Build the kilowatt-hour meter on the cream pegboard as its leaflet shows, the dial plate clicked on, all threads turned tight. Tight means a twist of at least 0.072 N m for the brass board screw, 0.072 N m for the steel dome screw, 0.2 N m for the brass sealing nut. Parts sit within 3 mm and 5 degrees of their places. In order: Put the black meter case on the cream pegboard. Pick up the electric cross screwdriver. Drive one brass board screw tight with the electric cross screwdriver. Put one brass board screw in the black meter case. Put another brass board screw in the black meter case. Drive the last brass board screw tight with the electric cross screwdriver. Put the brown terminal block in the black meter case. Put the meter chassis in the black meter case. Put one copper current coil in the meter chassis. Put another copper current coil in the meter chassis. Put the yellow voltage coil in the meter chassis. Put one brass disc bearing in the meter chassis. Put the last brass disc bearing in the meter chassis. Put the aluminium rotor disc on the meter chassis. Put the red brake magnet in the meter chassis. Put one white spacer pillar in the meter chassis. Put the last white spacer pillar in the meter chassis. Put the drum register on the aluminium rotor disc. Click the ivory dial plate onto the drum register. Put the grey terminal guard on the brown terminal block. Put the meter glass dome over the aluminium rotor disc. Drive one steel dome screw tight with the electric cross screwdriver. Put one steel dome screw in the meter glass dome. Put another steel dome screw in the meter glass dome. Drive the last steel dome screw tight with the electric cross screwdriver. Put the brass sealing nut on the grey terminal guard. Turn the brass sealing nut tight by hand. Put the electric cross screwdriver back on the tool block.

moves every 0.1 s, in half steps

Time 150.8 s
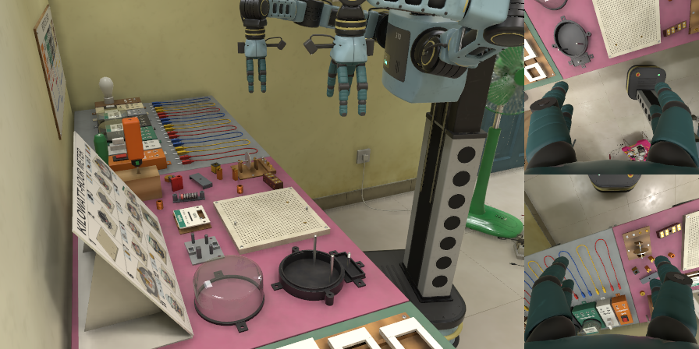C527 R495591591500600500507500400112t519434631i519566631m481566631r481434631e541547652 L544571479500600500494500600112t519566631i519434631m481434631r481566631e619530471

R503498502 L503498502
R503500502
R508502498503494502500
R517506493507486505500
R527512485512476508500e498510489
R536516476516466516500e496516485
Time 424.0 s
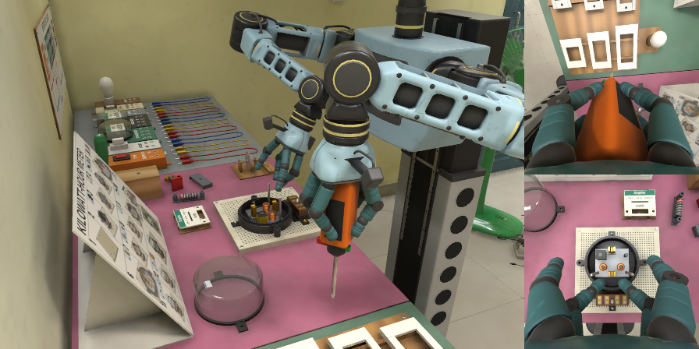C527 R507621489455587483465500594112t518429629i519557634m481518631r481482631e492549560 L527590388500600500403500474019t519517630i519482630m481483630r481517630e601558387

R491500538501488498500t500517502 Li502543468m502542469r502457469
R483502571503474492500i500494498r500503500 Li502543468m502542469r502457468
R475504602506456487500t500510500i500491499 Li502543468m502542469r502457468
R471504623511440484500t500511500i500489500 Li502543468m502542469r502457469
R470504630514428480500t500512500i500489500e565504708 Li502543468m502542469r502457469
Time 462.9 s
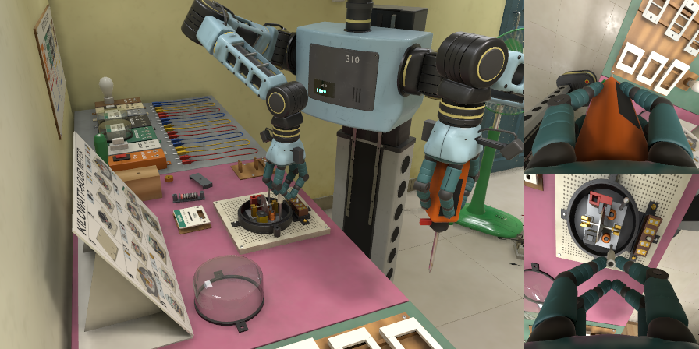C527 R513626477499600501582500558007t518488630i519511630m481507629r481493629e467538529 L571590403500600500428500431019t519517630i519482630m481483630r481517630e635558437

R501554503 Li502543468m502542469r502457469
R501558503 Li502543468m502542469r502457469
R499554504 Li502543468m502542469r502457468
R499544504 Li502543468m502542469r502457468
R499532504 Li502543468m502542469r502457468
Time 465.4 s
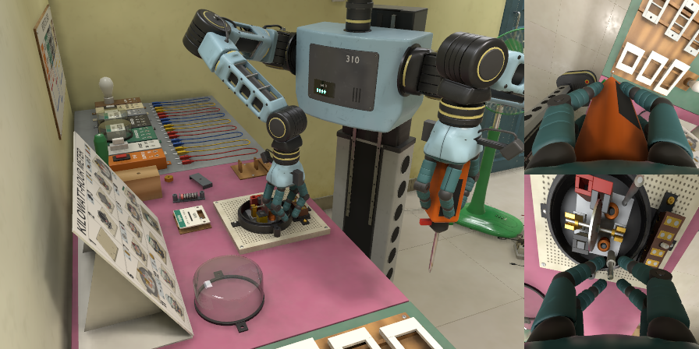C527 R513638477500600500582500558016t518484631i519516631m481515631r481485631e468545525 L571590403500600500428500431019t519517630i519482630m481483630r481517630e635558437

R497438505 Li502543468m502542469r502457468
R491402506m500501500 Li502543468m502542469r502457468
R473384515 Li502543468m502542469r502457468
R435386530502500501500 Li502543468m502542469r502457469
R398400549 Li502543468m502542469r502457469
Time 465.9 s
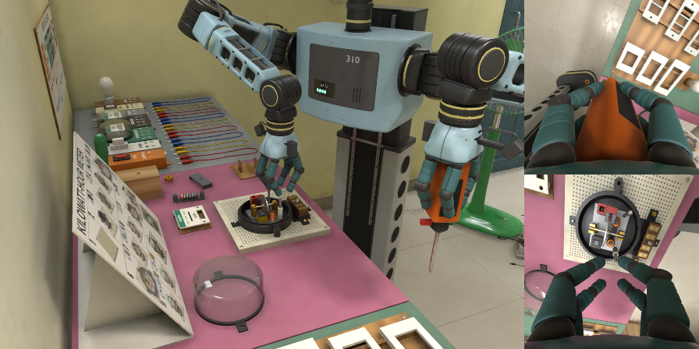C527 R508620479499600500582501558016t518484631i519516631m481516631r481484631e464537533 L571590403500600500428500431019t519517630i519482630m481483630r481517630e635558437

R369418560503500502500 Li502543468m502542469r502457468
R357428566 Li502543468m502542469r502457468
R351436567505500503500 Li502543468m502542469r502457468
R350442569e461498619 Li502543468m502542469r502457468
R350444569508502503500 Li502543468m502542469r502457468
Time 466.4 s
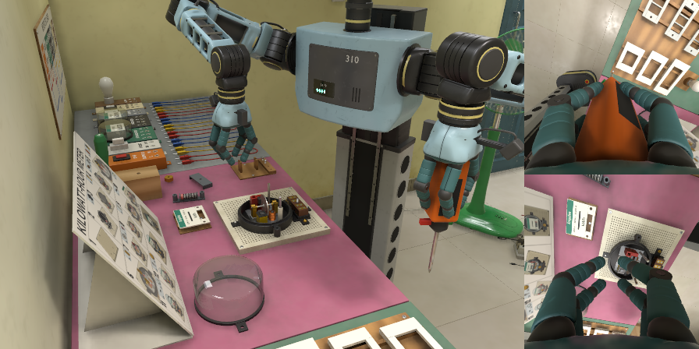C527 R480607491498600501582501558016t518484631i519516631m481516631r481484631e453534557 L571590403500600500428500431019t519517630i519482630m481483630r481517630e635558437

R349446570 Li502543468m502542469r502457469
R349446570507502505500 Li502543468m502542469r502457469
R346448571 Li502543468m502542469r502457468
R346450571507502505500 Li502543468m502542469r502457468
R346450571e498512562 Li502543468m502542469r502457468
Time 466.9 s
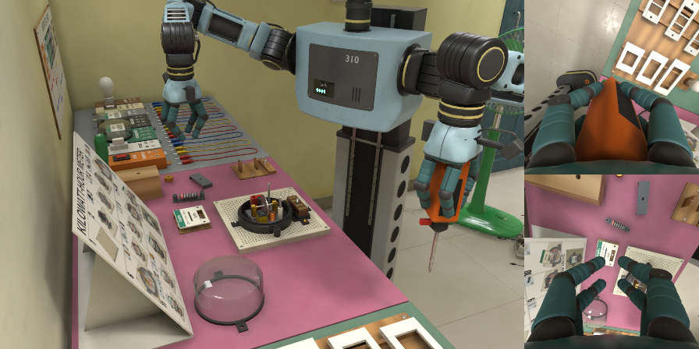C527 R451596503497600504582500557016t518484631i519516631m481516631r481484631e449537577 L571590403500600500428500431019t519517630i519482630m481483630r481517630e635558437

R346450571507502505500 Li502543468m502542469r502457468
R346450571 Li502543468m502542469r502457468
R346454571505500506500 Li502543468m502542469r502457469
R345460573505500506500 Li502543468m502542469r502457469
R342472573505500506500 Li502543468m502542469r502457468
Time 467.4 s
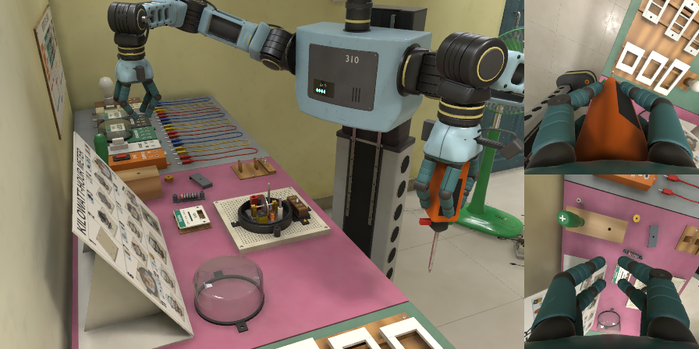C527 R421587516496600507582500557016t518484631i519516631m481516631r481484631e449539584 L571590403500600500428500431019t519517630i519482630m481483630r481517630e635558437

R342486573507502505500e496504485 Li502543468m502542469r502457468
R343508571507502505500e493506471 Li502543468m502542469r502457468
R350534569 Li502543468m502542469r502457468
R361566564505500506500 Li502543468m502542469r502457468
R380598558e481552460 Li502543468m502542469r502457469
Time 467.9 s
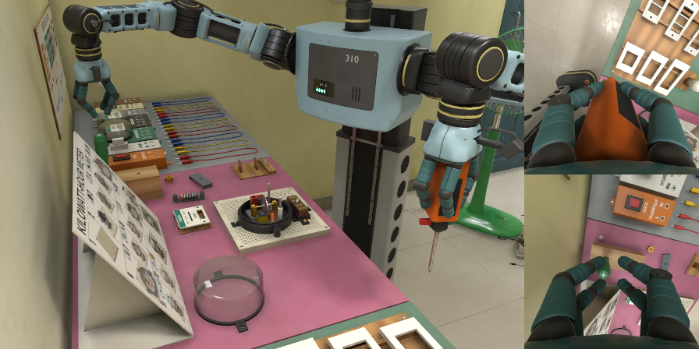C527 R392592528495599510583499556016t518484631i519516631m481516631r481484631e447541580 L571590403500600500428500431019t519517630i519482630m481483630r481517630e635558437

R404626548504500508500 Li502543468m502542469r502457469
R429642536 Li502543468m502542469r502457468
R454646524503502507500 Li502543468m502542469r502457468
R474634516 Li502543468m502542469r502457468
R488612511502500504500 Li502543468m502542469r502457468
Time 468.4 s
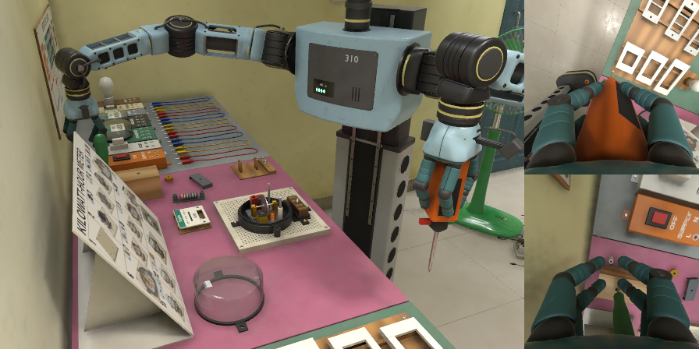C527 R380618533493599512583499555016t518484631i519516631m481516631r481484631e444553574 L571590403500600500428500431019t519517630i519482630m481483630r481517630e635558437

R495582507 Li502543468m502542469r502457468
R499550504 Li502543468m502542469r502457469
Li502543468m502542469r502457469
Li502543468m502542469r502457468
Li502543468m502542469r502457468
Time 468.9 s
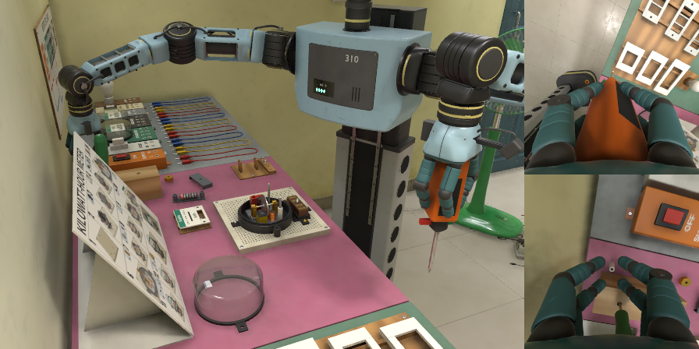C527 R379626534492599512583500556016t518484631i519516631m481516631r481484631e444557573 L571590403500600500428500431019t519517630i519482630m481483630r481517630e635558437

Li502543468m502542469r502457468
Li502543468m502542469r502457468
Li502543468m502542469r502457469
Li502543468m502542469r502457469
Li502543468m502542469r502457468
R503498502 Li502543468m502542469r502457468
Li502543468m502542469r502457468
Li502543468m502542469r502457468
Li502543468m502542469r502457468
Li502543468m502542469r502457469
Li502543468m502542469r502457469
R502500501t500497500i500502500m500502500r500498500 Li502543468m502542469r502457468
R502514501 Li502543468m502542469r502457468
R503532502 Li502543468m502542469r502457468
R503558502 Li502543468m502542469r502457468
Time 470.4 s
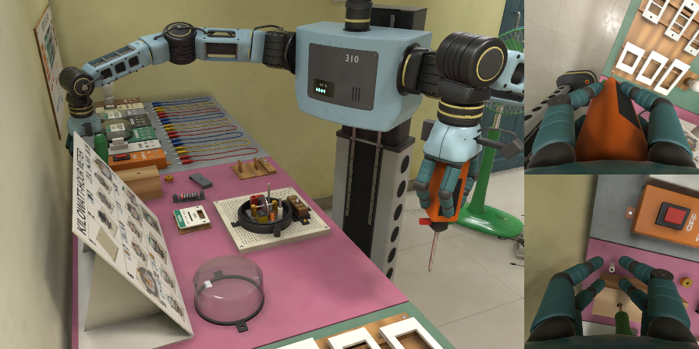C527 R379628534492599512583500556020t518482631i519518631m481518631r481482631e444558573 L571590403500600500428500431019t519517630i519482630m481483630r481517630e635558437

R503578502 Li502543468m502542469r502457468
R502580501 Li502543468m502542469r502457469
R502572501 Li502543468m502542469r502457469
R501548503 Li502543468m502542469r502457468
Li502543468m502542469r502457468
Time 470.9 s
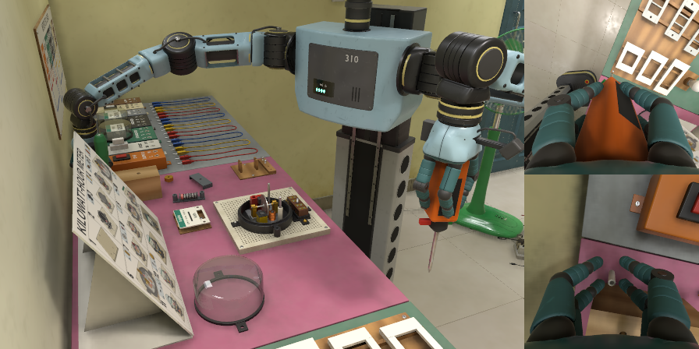C527 R379642534492599513583499556021t518481631i519518631m481518631r481482631e444565569 L571590403500600500428500431019t519517630i519482630m481483630r481517630e635558437

Li502543468m502542469r502457468
R503502502 Li502543468m502542469r502457468
Li502543468m502542469r502457468
Li502543468m502542469r502457469
Rt500503500i500496500m500496500r500503500 Li502543468m502542469r502457469
Rt500505500i500494500m500495500r500504500 Li502543468m502542469r502457468
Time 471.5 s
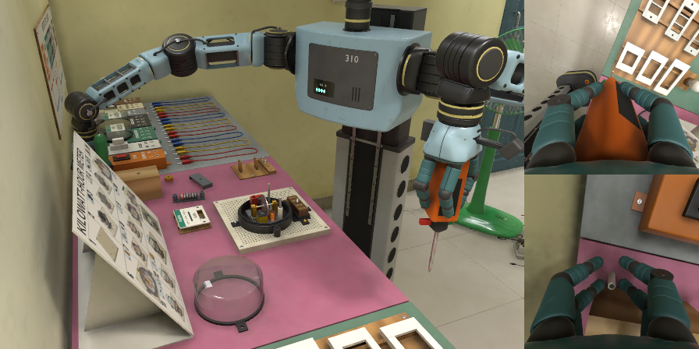C527 R379643534492599512583500556018t518483631i519517631m481517631r481483631e444565569 L571590403500600500428500431019t519517630i519482630m481483630r481517630e635558437

R502498504m500495500r500504500 Li502543468m502542469r502457468
Rt500505500i500494500m500495500r500504500 Li502543468m502542469r502457468
Rt500505500m500495500r500504500 Li502543468m502542469r502457468
Rr500504500 Li502543468m502542469r502457468
Rt500501499i500496498m500496498r500503499 Li502543468m502542469r502457469
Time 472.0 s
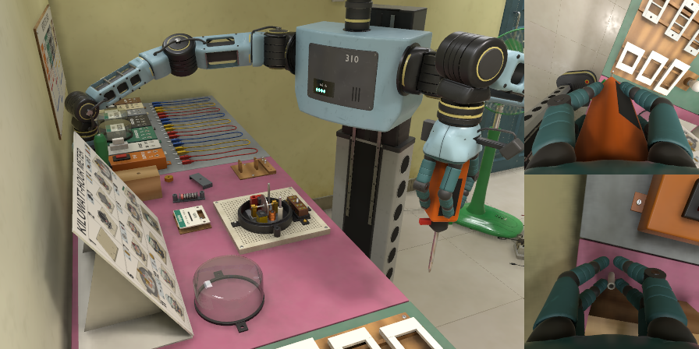C527 R379643534492599512583500556004t518490631i519510631m481512632r481487631e444565570 L571590403500600500428500431019t519517630i519482630m481483630r481517630e635558437

Rt500503498i500492496m500492496r500507497 Li502543468m502542469r502457469
Rt500501500i500501500m500497499r500504500 Li502543468m502542469r502457468
R502496501t500500501i500502501r500505500 Li502543468m502542469r502457468
R502490501 Li502543468m502542469r502457468
R503472502m500496500r500506499 Li502543468m502542469r502457468
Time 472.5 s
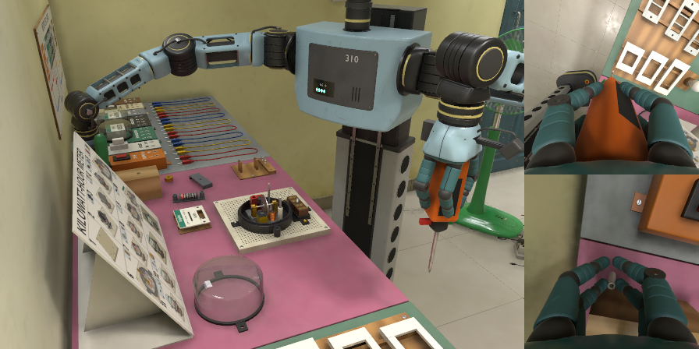C527 R379643534492599512583500556002t518490631i519509631m481512632r481488632e444565570 L571590403500600500428500431019t519517630i519482630m481483630r481517630e635558437

R502450504 Li502543468m502542469r502457469
R502414504500498500500m500495499r500506498 Li502543468m502542469r502457469
R503382502500492500500m500494498r500506498 Li502543468m502542469r502457468
R513356502500478500500m500493497 Li502543468m502542469r502457468
R523342502500462500500r500507497e510432548 Li502543468m502542469r502457468
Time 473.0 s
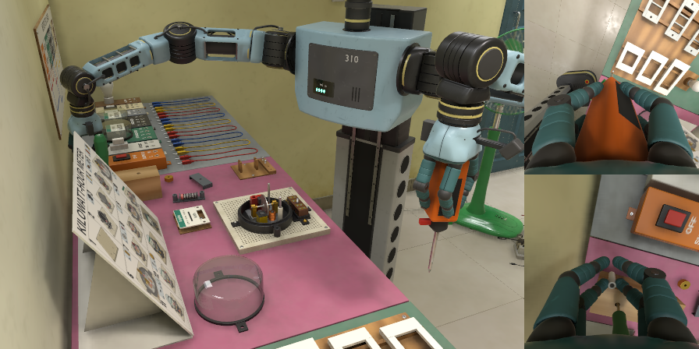C527 R380624534491599512580500561003t518490631i519509631m481512632r481489632e444558575 L571590403500600500428500431019t519517630i519482630m481483630r481517630e635558437

R546340500501446498500m500492497e516434562 Li502543468m502542469r502457469
R569346502501434498500m500492497e518444573 Li502543468m502542469r502457469
R597360501501424498500r500507497e521460582 Li502543468m502542469r502457468
R616376500501416498500m500491496r500508497 Li502543468m502542469r502457468
R630396498501412498500 Li502543468m502542469r502457468
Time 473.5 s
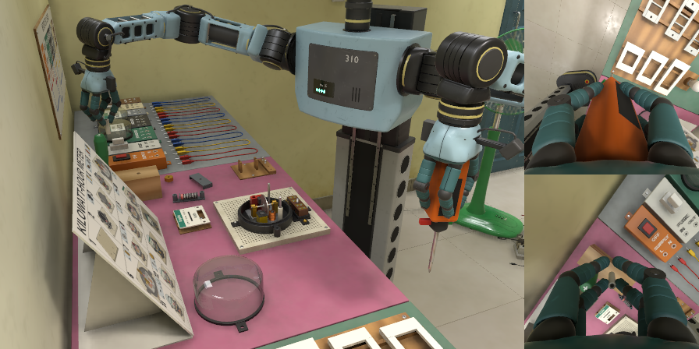C527 R393598533486599507549501587003t518490631i519509631m481512632r481489632e447548590 L571590403500600500428500431019t519517630i519482630m481483630r481517630e635558437

R638412498501408498500r500508496 Li502543468m502542469r502457469
R640428498502408497500m500490496 Li502543468m502542469r502457469
R640440498502408497500r500509496 Li502543468m502542469r502457468
R639448496502408497500m500490495 Li502543468m502542469r502457468
R637454495502406497500m500489495 Li502543468m502542469r502457468
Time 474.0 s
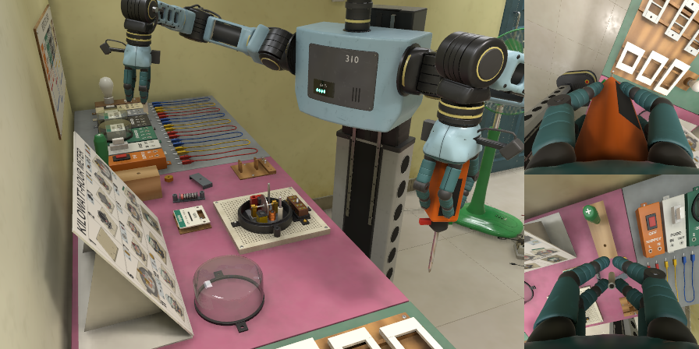C527 R421583532484599498485500599003t518490631i519509631m481511631r481489631e451550603 L571590403500600500428500431019t519517630i519482630m481483630r481517630e635558437

R634456493502406497500r500510496 Li502543468m502542469r502457468
R631458491502406497500 Li502543468m502542469r502457469
R627458486501406496500m500489495r500511496e507482505 Li502543468m502542469r502457469
R625458482499406497500m500488495 Li502543468m502542469r502457468
R622456475499406497500 Li502543468m502542469r502457468
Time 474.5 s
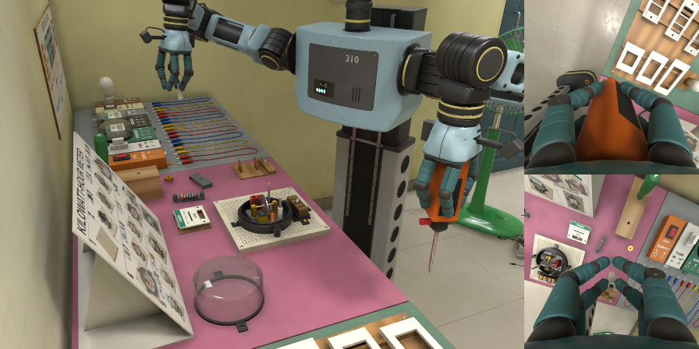C527 R444575530487599490434499575003t518490631i519509631m481511631r481489632e453549606 L571590403500600500428500431019t519517630i519482630m481483630r481517630e635558437

R620456474501408498500m500488495 Li502543468m502542469r502457468
R618456467502408497500r500512495 Li502543468m502542469r502457469
R617456464502406497500m500487495 Li502543468m502542469r502457469
R615454458501406496500r500513495 Li502543468m502542469r502457468
R612454454501406496500e502438441 Li502543468m502542469r502457468
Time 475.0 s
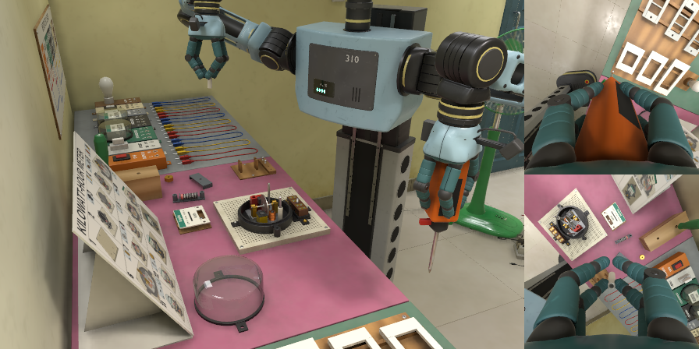C527 R469566522496599486402498517003t518490631i519509631m481511631r481489632e453540600 L571590403500600500428500431019t519517630i519482630m481483630r481517630e635558437

R612452447499406497500m500487495e505434430 Li502543468m502542469r502457468
R611454441499406497500m500486495r500514495e509432421 Li502543468m502542469r502457469
R613464435499406497500m500486494e509438409 Li502543468m502542469r502457469
R613478432499406497500r500514494e511446400 Li502543468m502542469r502457468
R611508431499406497500m500485494e509462396 Li502543468m502542469r502457468
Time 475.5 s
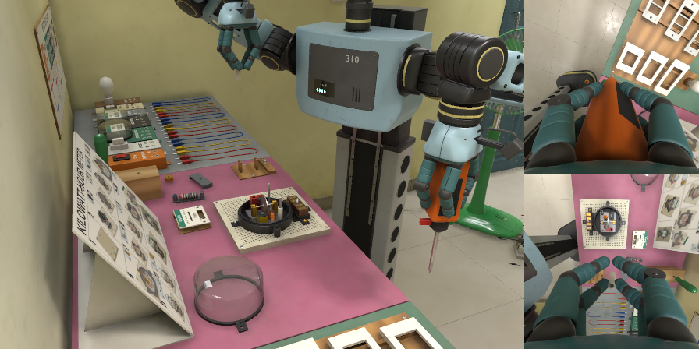C527 R490559510504599487410499457003t518490631i519509631m481511632r481489632e454528585 L571590403500600500428500431019t519517630i519482630m481483630r481517630e635558437

R606542435499406497500r500515493e504482396 Li502543468m502542469r502457468
R592582445501406496500m500485493e496504404 Li502543468m502542469r502457469
R574614456499406494500e487528413 Li502543468m502542469r502457469
R553640469498408496500m500484493r500515493e479546425 Li502543468m502542469r502457468
R539656479498410496500e475562431 Li502543468m502542469r502457468
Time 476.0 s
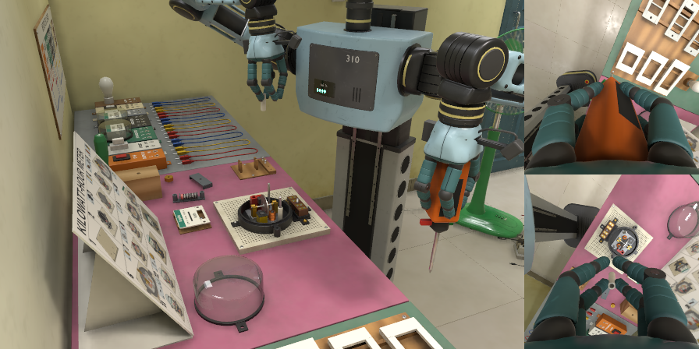C527 R505577500512599494451500413003t518490631i519509631m481511632r481489632e454528566 L571590403500600500428500431019t519517630i519482630m481483630r481517630e635558437

R525666488498414496500r500516493e476568440 Li502543468m502542469r502457468
R518670495499418497500m500484492 Li502543468m502542469r502457469
R510662500498428499500r500516492 Li502543468m502542469r502457469
R506650502498438499500m500483492 Li502543468m502542469r502457468
R504624505498454499500m500483492 Li502543468m502542469r502457468
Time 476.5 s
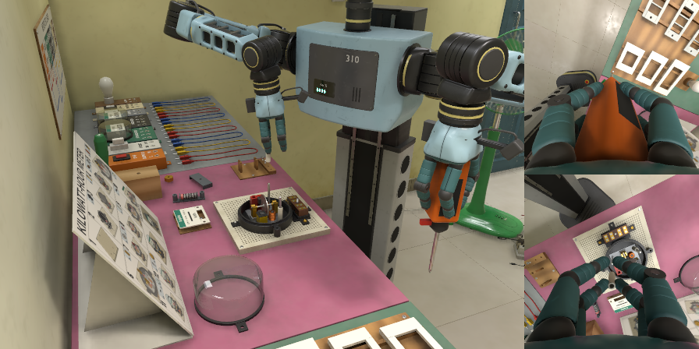C527 R508608498514599500499501400003t518490631i519509631m481511632r481489632e450541556 L571590403500600500428500431019t519517630i519482630m481483630r481517630e635558437

R504598505498468499500r500517492 Li502543468m502542469r502457468
R502564504 Li502543468m502542469r502457469
Rm500482491 Li502543468m502542469r502457469
R501514503 Li502543468m502542469r502457468
Li502543468m502542469r502457468
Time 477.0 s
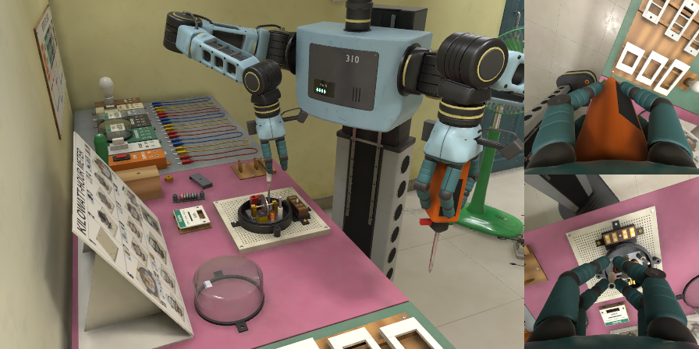C527 R508618498514599501509500400003t518490631i519509631m481511632r481489631e449547552 L571590403500600500428500431019t519517630i519482630m481483630r481517630e635558437

Rr500518491 Li502543468m502542469r502457468
Li502543468m502542469r502457469
Rm500481491 Li502543468m502542469r502457469
Li502543468m502542469r502457468
R499500504m500481490 Li502543468m502542469r502457468
Rr500519491e503492499 Li502543468m502542469r502457468
R498500503 Li502543468m502542469r502457469
Rm500480490 Li502543468m502542469r502457469
Li502543468m502542469r502457468
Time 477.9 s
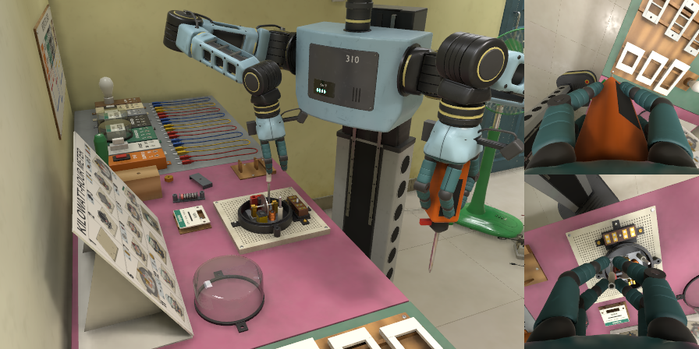C527 R508618499514599501509500400003t518490631i519509631m481511631r481489631e449547552 L571590403500600500428500431019t519517630i519482630m481483630r481517630e635558437

Rr500519490 Li502543468m502542469r502457468
Rr500520490 Li502543468m502542469r502457468
Li502543468m502542469r502457469
Li502543468m502542469r502457469
R501502506501500503500m500479490 Li502543468m502542469r502457468
R501504506501500506500m500479489 Li502543468m502542469r502457468
R501506506r500521490 Li502543468m502542469r502457468
R501508503 Li502543468m502542469r502457469
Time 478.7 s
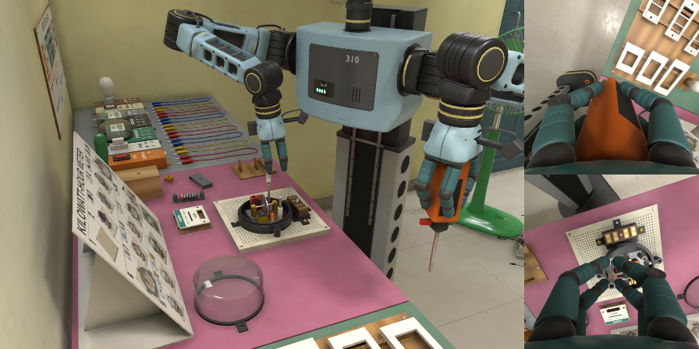C527 R508619499513599502509501400003t518490631i519509631m481511631r481489631e450546552 L571590403500600500428500431019t519517630i519482630m481483630r481517630e635558437

R501508503r500521489 Li502543468m502542469r502457469
R501508503m500478489 Li502543468m502542469r502457468
R501508503 Li502543468m502542469r502457468
R501508503 Li502543468m502542469r502457468
R501510503r500522489 Li502543468m502542469r502457469
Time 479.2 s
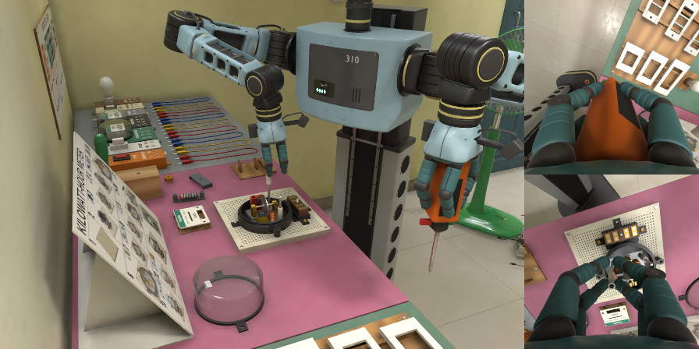C527 R508621499512599502509501400003t518490631i519509631m481511631r481489631e450547551 L571590403500600500428500431019t519517630i519482630m481483630r481517630e635558437

R499510504 Li502543468m502542469r502457469
R499508504m500477488 Li502543468m502542469r502457468
Li502543468m502542469r502457468
Li502543468m502542469r502457468
Rr500523488 Li502543468m502542469r502457469
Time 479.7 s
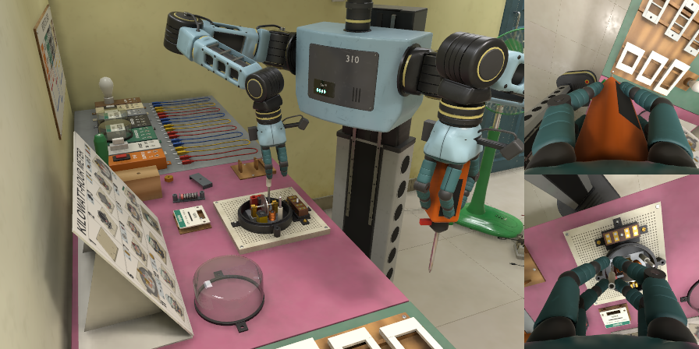C527 R508622499512599502509501400003t518490631i519509631m481511631r481489631e450547551 L571590403500600500428500431019t519517630i519482630m481483630r481517630e635558437

Li502543468m502542469r502457469
Li502543468m502542469r502457468
R499504502m500476488 Li502543468m502542469r502457468
R499516502 Li502543468m502542469r502457468
R499532502 Li502543468m502542469r502457469
R501546503m500476487 Li502543468m502542469r502457469
R501556503r500524487 Li502543468m502542469r502457468
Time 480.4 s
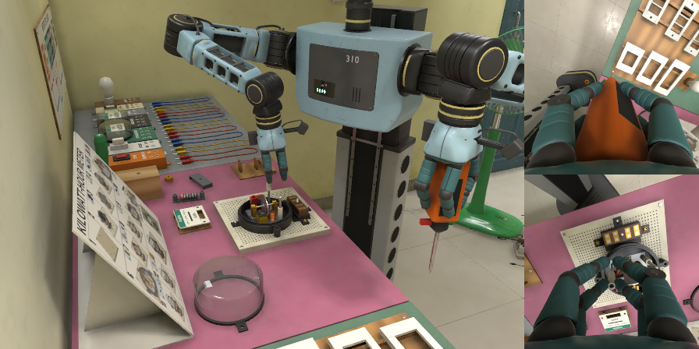C527 R508625499512599502509501400003t518490631i519509631m481511631r481489631e450549550 L571590403500600500428500431019t519517630i519482630m481483630r481517630e635558437

R501558503 Li502543468m502542469r502457468
R501554503m500475487 Li502543468m502542469r502457468
R499544504 Li502543468m502542469r502457469
R499532504 Li502543468m502542469r502457469
R499520504r500525487 Li502543468m502542469r502457468
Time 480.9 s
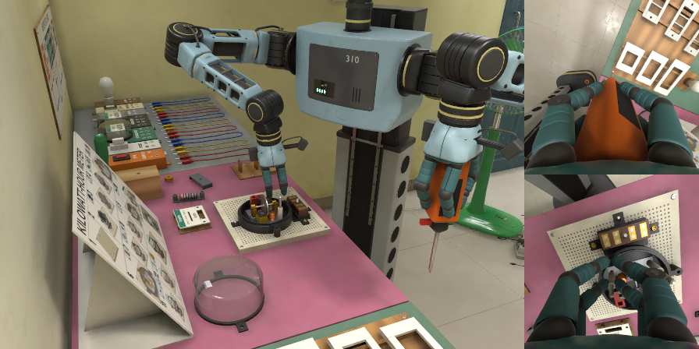C527 R508636499512599502509501400003t518490631i519509631m481511631r481489631e450554547 L571590403500600500428500431019t519517630i519482630m481483630r481517630e635558437

R499512502m500475486 Li502543468m502542469r502457468
Li502543468m502542469r502457468
Li502543468m502542469r502457469
R501500503r500525486 Li502543468m502542469r502457469
Rm500474486 Li502543468m502542469r502457468
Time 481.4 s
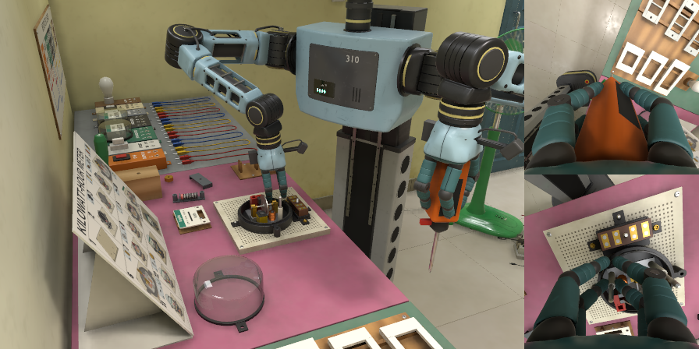C527 R508638499512599502509501400003t518490631i519509631m481511631r481489631e450555547 L571590403500600500428500431019t519517630i519482630m481483630r481517630e635558437

Rr500526486 Li502543468m502542469r502457468
Li502543468m502542469r502457468
Rt500494500i500507500m500481487r500519488 Li502543468m502542469r502457469
Rm500482488r500518488 Li502543468m502542469r502457469
Rm500483488r500517488 Li502543468m502542469r502457468
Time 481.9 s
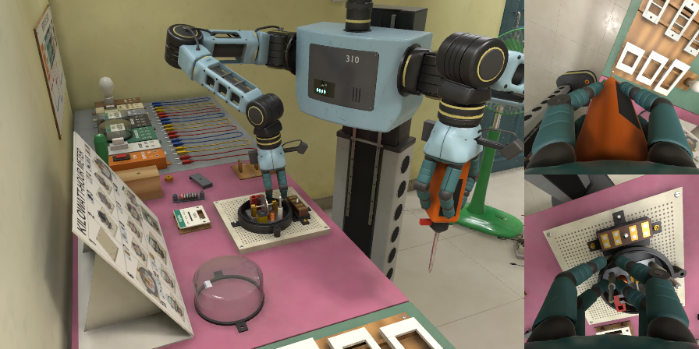C527 R508638499512599502509501400013t518485631i519514631m481511630r481489630e450555547 L571590403500600500428500431019t519517630i519482630m481483630r481517630e635558437

Rm500484489r500516489 Li502543468m502542469r502457468
Rt500499500m500484491r500515491 Li502543468m502542469r502457468
Rm500485492r500514492 Li502543468m502542469r502457469
Rm500486493r500513493 Li502543468m502542469r502457469
Rm500487494r500513494 Li502543468m502542469r502457468
Rm500488494r500512495 Li502543468m502542469r502457468
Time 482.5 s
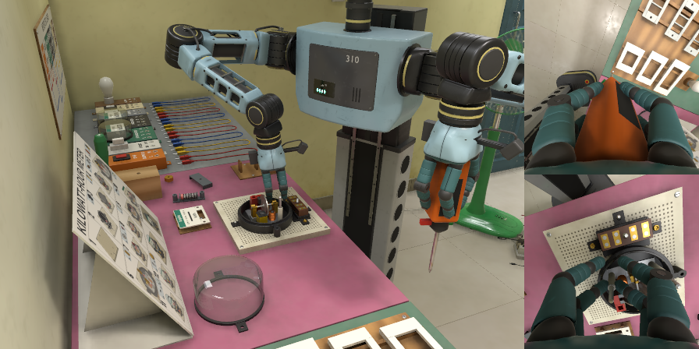C527 R508638499512599502509501400016t518484631i519516631m481511629r481489628e450555547 L571590403500600500428500431019t519517630i519482630m481483630r481517630e635558437

Rm500489495r500511496 Li502543468m502542469r502457468
Rm500490496r500510497 Li502543468m502542469r502457469
Rm500491497r500510497 Li502543468m502542469r502457469
Rm500492497r500509497 Li502543468m502542469r502457468
Rt500498500i500502500m500494498r500506498 Li502543468m502542469r502457468
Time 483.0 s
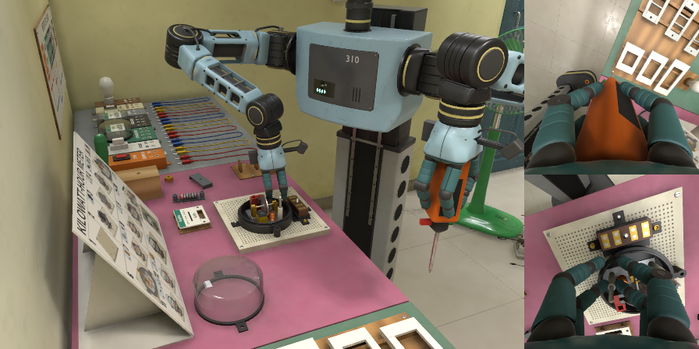C527 R508638499512599502509501400016t518484631i519516631m481512629r481489629e450555547 L571590403500600500428500431019t519517630i519482630m481483630r481517630e635558437

Rm500495498r500505498 Li502543468m502542469r502457468
Rm500497499r500503499 Li502543468m502542469r502457469
Rm500498499r500502499 Li502543468m502542469r502457469
Rm500499499r500501499 Li502543468m502542469r502457468
Rm500499500r500500499 Li502543468m502542469r502457468
Rm500501500r500499500 Li502543468m502542469r502457468
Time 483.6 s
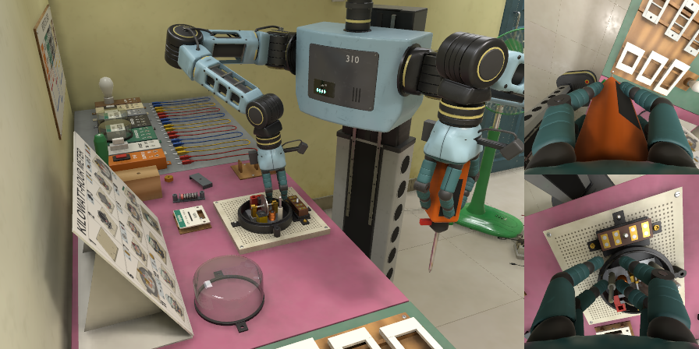C527 R508638499512599502509501400020t518482631i519518631m481513629r481487629e450555547 L571590403500600500428500431019t519517630i519482630m481483630r481517630e635558437

Rm500501501r500498501 Li502543468m502542469r502457469
Rm500502501r500498501 Li502543468m502542469r502457469
Rm500503501r500497501 Li502543468m502542469r502457468
Rm500504501r500496501 Li502543468m502542469r502457468
R501494503 Li502543468m502542469r502457468
R501480503 Li502543468m502542469r502457469
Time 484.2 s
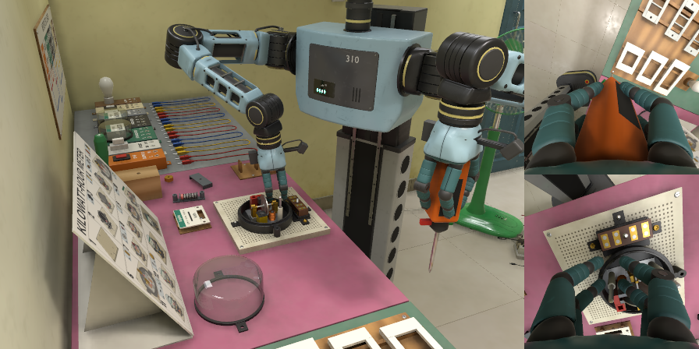C527 R508637499512599502509501400020t518482631i519518631m481517631r481483631e450555547 L571590403500600500428500431019t519517630i519482630m481483630r481517630e635558437

R501462503 Li502543468m502542469r502457469
R499444504 Li502543468m502542469r502457468
R499436504e500466514 Li502543468m502542469r502457468
R499440504 Li502543468m502542469r502457468
R501452503 Li502543468m502542469r502457469
